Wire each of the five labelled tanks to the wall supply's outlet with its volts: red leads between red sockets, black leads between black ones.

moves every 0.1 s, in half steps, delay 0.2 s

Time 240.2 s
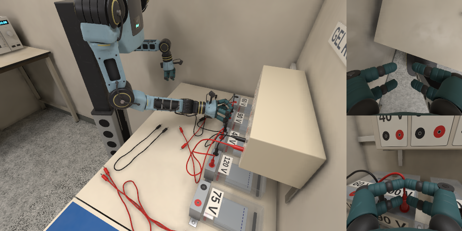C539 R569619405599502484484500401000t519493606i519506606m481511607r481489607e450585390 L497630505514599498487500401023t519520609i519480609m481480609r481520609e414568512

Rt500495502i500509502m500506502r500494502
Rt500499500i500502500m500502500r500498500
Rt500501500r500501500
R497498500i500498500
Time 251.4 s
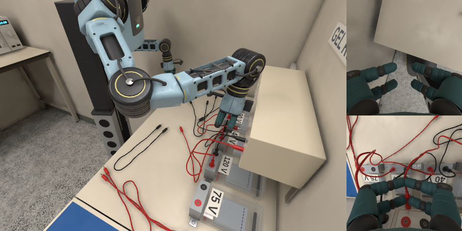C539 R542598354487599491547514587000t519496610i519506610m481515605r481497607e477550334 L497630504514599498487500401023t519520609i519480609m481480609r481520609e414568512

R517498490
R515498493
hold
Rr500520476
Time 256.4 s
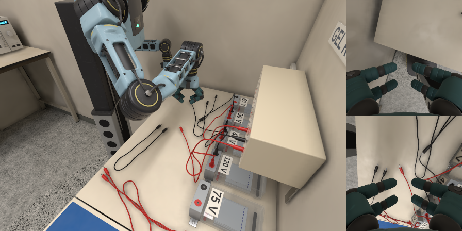C539 R514608409495600495598504481024t519480609i519520609m481521609r481480609e478563345 L497630505514599498487500401023t519520609i519480609m481480609r481520609e414568512

R481572617506570492500
R495580608506562492500
R537584564505548494500
R582582510504530495500
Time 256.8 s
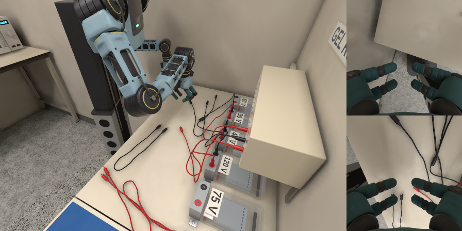C539 R511617426498600498584501445024t519480609i519520609m481521609r481480609e477574361 L497630505514599498487500401023t519520609i519480609m481480609r481520609e414568512

R620572462502516497500
R635560438
R625548435
R600538445
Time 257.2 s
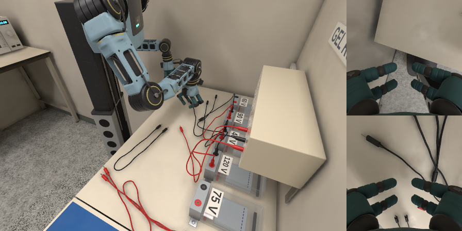C539 R524633432500600500569500427024t519480609i519520609m481521609r481480609e478577371 L497630505514599498487500401023t519520609i519480609m481480609r481520609e414568512

R562524463
hold
hold
hold
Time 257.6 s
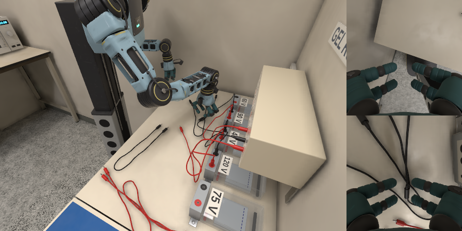C539 R540639424500600500569500427024t519480609i519520609m481521609r481480609e484574372 L497630505514599498487500401023t519520609i519480609m481480609r481520609e414568512

hold
R501500498
hold
R498498499504500495500t500501499i500498499m500498499r500502499
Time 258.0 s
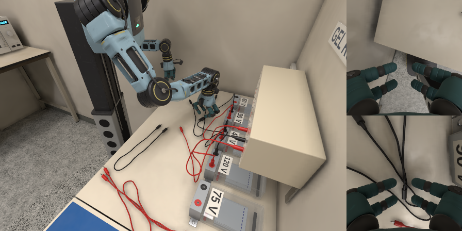C539 R540639423500600500569500427024t519480609i519520609m481521609r481480609e485574372 L497630505514599498487500401023t519520609i519480609m481480609r481520609e414568512

R497498498510500490500t500505497i500492495m500491495r500508495
R495500496515502483500t500502499i500496498m500496498r500503498
R495500496519502481500t500506497i500491495m500491495r500509495
R495506496515502483500t500500501i500499501m500499501r500501501
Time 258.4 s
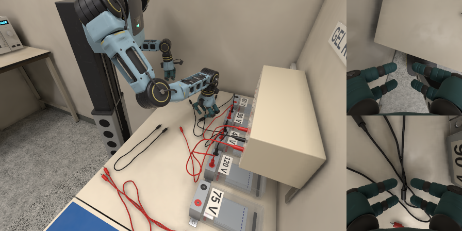C539 R541639423504600503569500427017t519482607i519516607m481517607r481483607e484574371 L497630505514599498487500401023t519520609i519480609m481480609r481520609e414568512

R495518496510500490500t500499502i500503503m500503503r500498503
R497526500
R498528499
R499520502
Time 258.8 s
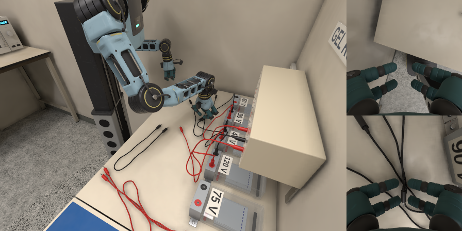C539 R540641423512599511568500427015t519483608i519514607m481515607r481485607e478575366 L497630505514599498487500401023t519520609i519480609m481480609r481520609e414568512

hold
hold
hold
hold
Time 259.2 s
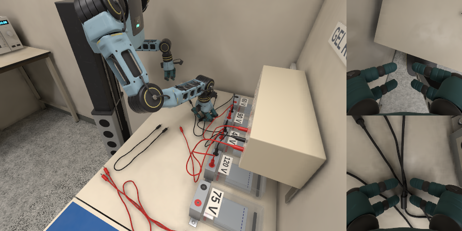C539 R540644423512599511568500427018t519483609i519517609m481517609r481483609e478576367 L497630505514599498487500401023t519520609i519480609m481480609r481520609e414568512

hold
R498500499
R500500497
hold
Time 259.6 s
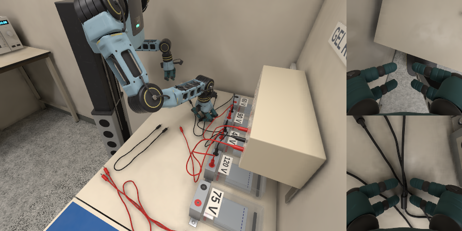C539 R540644423512599511568500427018t519483609i519517609m481517609r481483609e478576367 L497630505514599498487500401023t519520609i519480609m481480609r481520609e414568512

hold
R498498499
hold
hold
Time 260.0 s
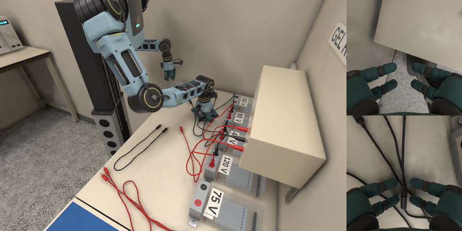C539 R540644423512599511568500427018t519483609i519517609m481517609r481483609e478576367 L497630505514599498487500401023t519520609i519480609m481480609r481520609e414568512

hold
Rt500505500i500495500m500495500r500505500
hold
Rt500505500i500495500
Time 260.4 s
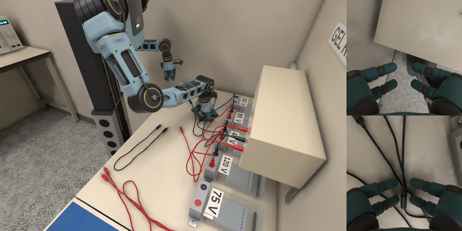C539 R540644423512599511568500427018t519483609i519517609m481517609r481483609e478576367 L497630505514599498487500401023t519520609i519480609m481480609r481520609e414568512

Rt500505500i500495500m500495500r500505500
Rt500505500i500495500m500497500r500500501
Rt500505500i500495500m500501500r500499500
Rt500505500i500495500m500501499
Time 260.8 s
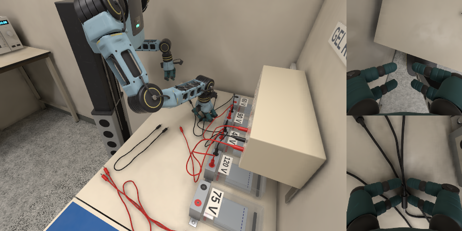C539 R540644423512599511568500427006t519489609i519511609m481513609r481488609e478576367 L497630505514599498487500401023t519520609i519480609m481480609r481520609e414568512

Rt500505500i500495500
Rt500505500i500495500
Rt500505500i500495500
Rt500505499i500494499
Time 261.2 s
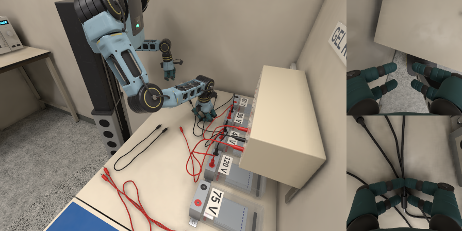C539 R540644423512599511568500427000t519494609i519507609m481514609r481486609e478576367 L497630505514599498487500401023t519520609i519480609m481480609r481520609e414568512

Rt500502498i500497497r500501499
Rt500507493i500489490m500491495r500510494
Rt500513486i500480479m500482485r500519484
Rt500518480i500475469m500476475r500524475
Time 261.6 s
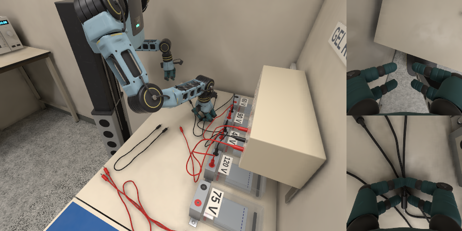C539 R540644423512599512568500427000t519495611i519507612m481514609r481487609e478576367 L497630505514599498487500401023t519520609i519480609m481480609r481520609e414568512

Rm500477476r500522477
Rt500517482r500521479
hold
hold
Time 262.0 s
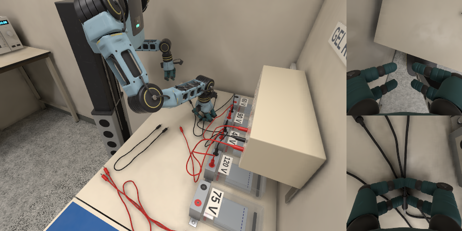C539 R540644423512599512568500427000t519496609i519506610m481511608r481491606e478576367 L497630505514599498487500401023t519520609i519480609m481480609r481520609e414568512

hold
R497490500
R497482500
R486470505
R480464507
R480472507
